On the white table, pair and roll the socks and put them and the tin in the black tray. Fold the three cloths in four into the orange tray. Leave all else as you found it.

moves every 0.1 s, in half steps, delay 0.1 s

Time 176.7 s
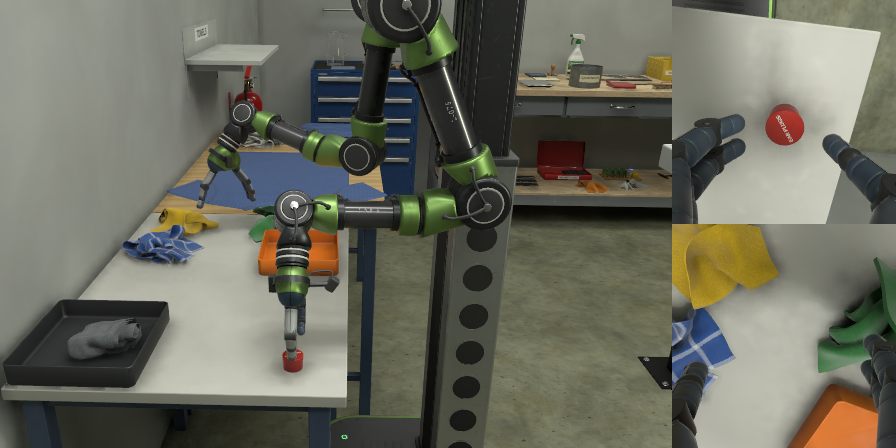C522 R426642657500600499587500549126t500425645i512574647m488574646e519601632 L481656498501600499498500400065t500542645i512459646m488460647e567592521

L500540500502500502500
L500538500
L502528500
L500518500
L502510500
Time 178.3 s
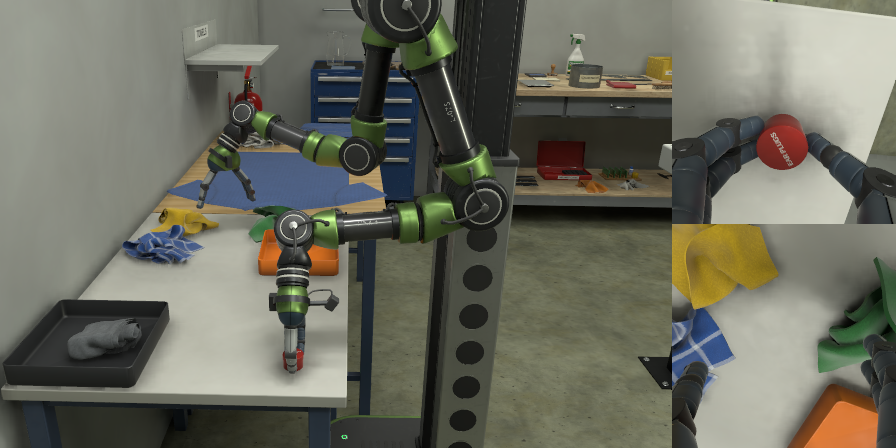C522 R426642657500600499587500549126t500425645i512574647m488574646e519601632 L481665498500600500498500400035t500526646i512474647m488474647e566593521

Lt500487496i500509498m500511497
Li500509498
Li500509498m500511497
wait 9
L500494498
L498486498
L490468498
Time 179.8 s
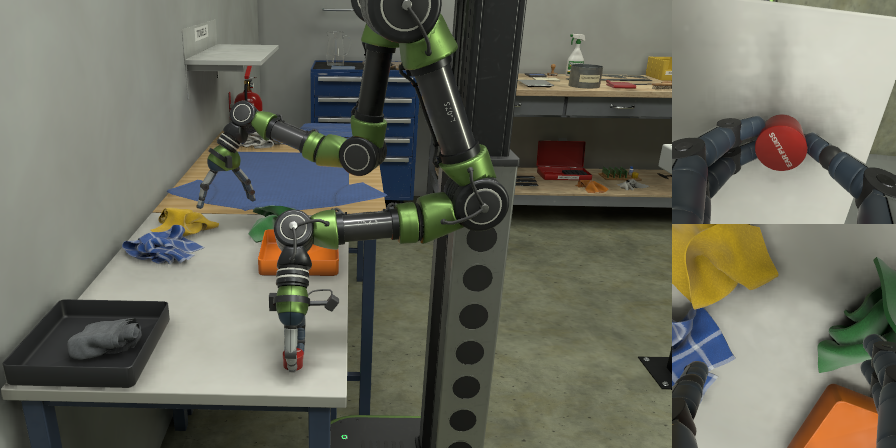C522 R426642657500600499587500549126t500425645i512574647m488574646e519601632 L481665498500600500498500400031t500524645i512476646m488475646e566593521

L482452498
L468440497500504500500
L454438497500508498500
L434448495500516498500
L416462494500522500500
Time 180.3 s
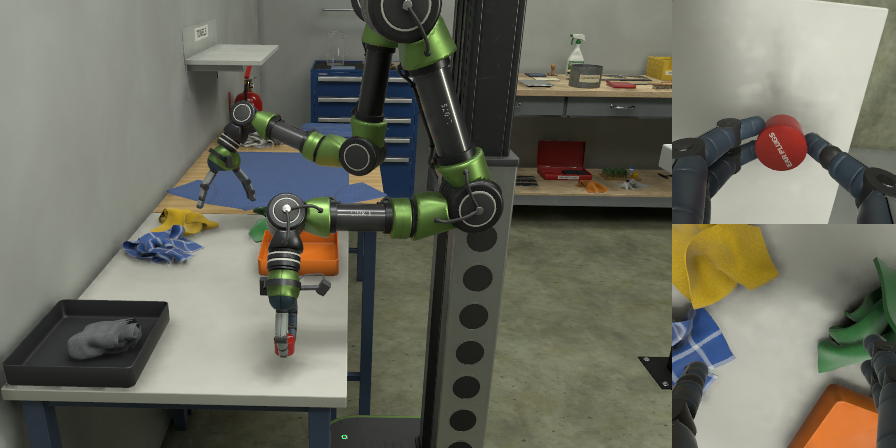C522 R426642657500600499587500549126t500425645i512574647m488574646e519601632 L476655497500600500496500400031t500524645i512476646m488475646e563595521

L406476494500526500500
L400482492500528500500
L398484492500530500500
L398484492500530502500
L398484494500530502500
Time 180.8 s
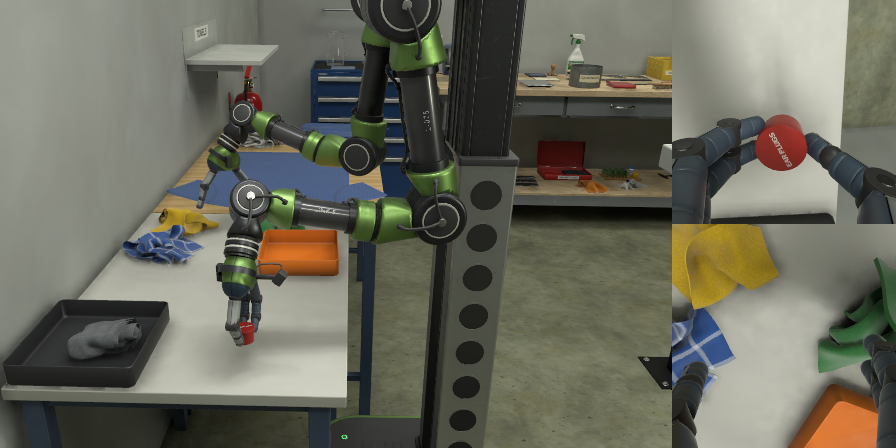C522 R426642657500600499587500549126t500425645i512574647m488574646e519601632 L456649496501600500478500402031t500524645i512476646m488475646e545600520

L398484494500530502500
L398486492500530502500
L398490492500532502500
L398496492500532502500
L396500494500534502500
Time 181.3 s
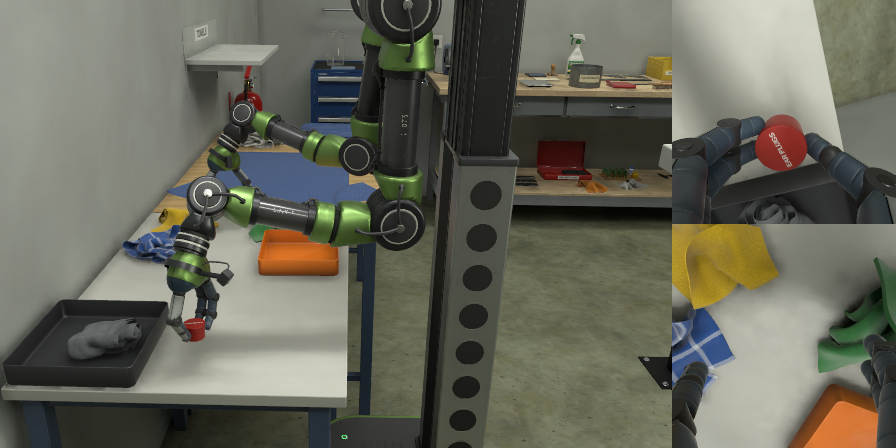C522 R426642657500600499587500549126t500425645i512574647m488574646e519601632 L434647494501600500457501410031t500524645i512476646m488475646e527602518

L396504494500534502500
L398504494500534502500
L400506494500534502500
L406508494500532502500
L420514495500528502500
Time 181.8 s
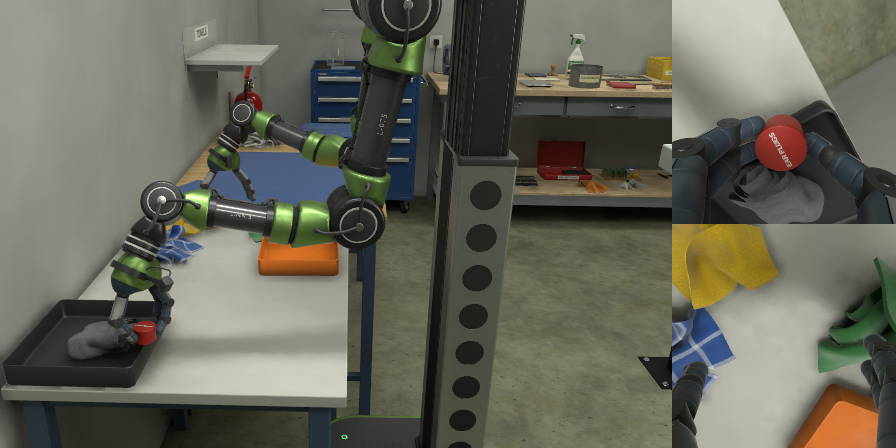C522 R426642657500600499587500549126t500425645i512574647m488574646e520601632 L410648493501600500434501425031t500524645i512476646m488475646e505599516

L438520497500522502500
L462528499
L480534498500506502500
L492540500
L496540500
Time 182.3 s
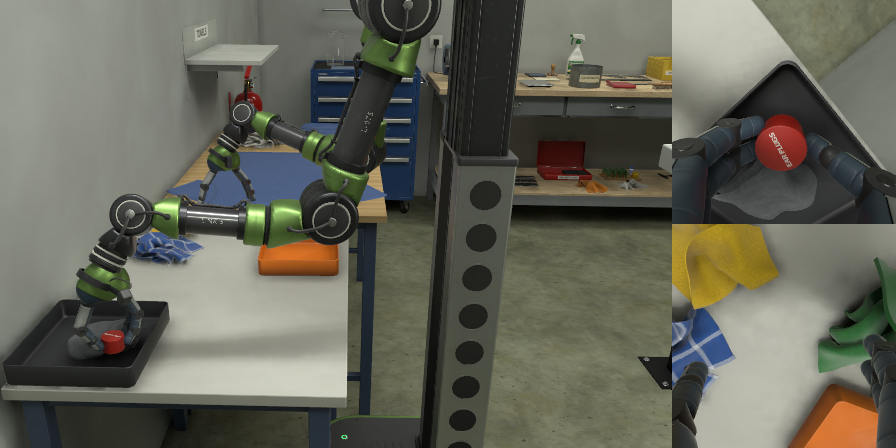C522 R426642657500600499587500549126t500425645i512574647m488574646e520601632 L399653492501600500425501434031t500524645i512476646m488475646e498597515

L498538500
L500532500
L502522500
L502512500
hold
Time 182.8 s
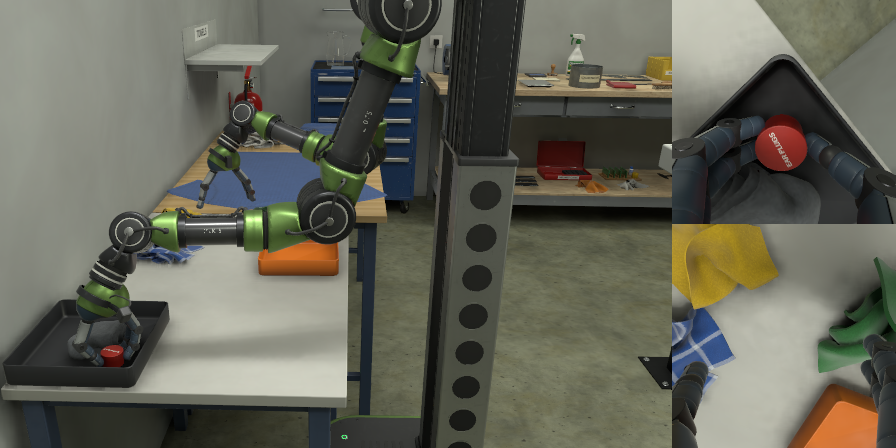C522 R426642657500600499587500549126t500425645i512574647m488574646e520601632 L398661492500600500425500434031t500524645i512476646m488475646e497597515

hold
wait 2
L502500500
L502502500
L502504500
L502504500t500490497i500510497
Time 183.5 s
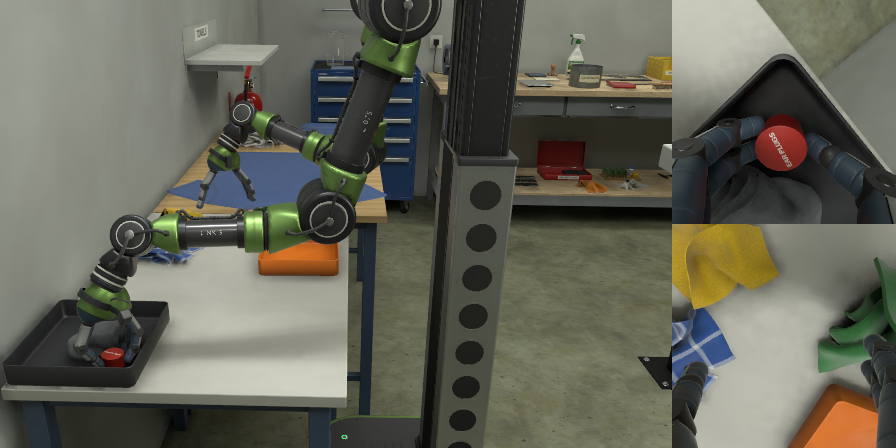C522 R426642657500600499587500549126t500425645i512574647m488574646e520601632 L398662492500600500425500434031t500524645i512476646m488475646e497597515

L502504500
L502504500
L502504500
L500504500
L500504500
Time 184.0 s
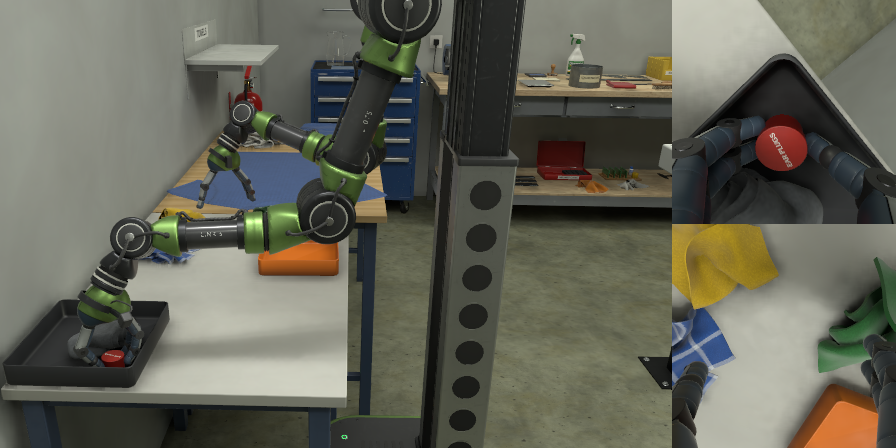C522 R426642657500600499587500549126t500425645i512574647m488574646e520601632 L398663492500600500425500434031t500524645i512476646m488476646e497597515

L502504500
L502504500
L502504500
L502504500
L502506500
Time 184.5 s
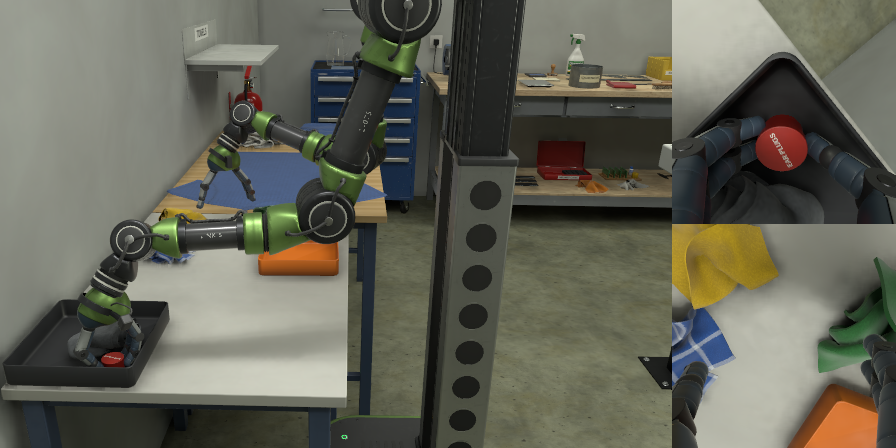C522 R426642657500600499587500549126t500425645i512574647m488574646e520601632 L398664492500600500425500434031t500524645i512476646m488476646e496597514

hold
L502498500
hold
hold
hold
hold
